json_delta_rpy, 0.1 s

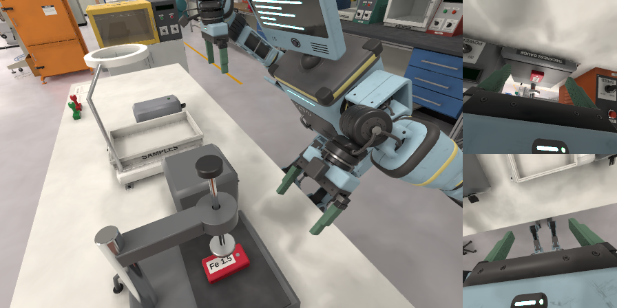R 496 -46 298, 0 0 -100, 0 -100 0, 110. L 523 444 125, 62 0 -79, 1 100 0, 110. Camera 763 709 537, -28 -74 -61, -91 41 -7

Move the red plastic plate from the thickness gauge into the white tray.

{"left": {"position": {"x": 10.2, "y": 0.1, "z": -4.0}, "grip": 0.66}}
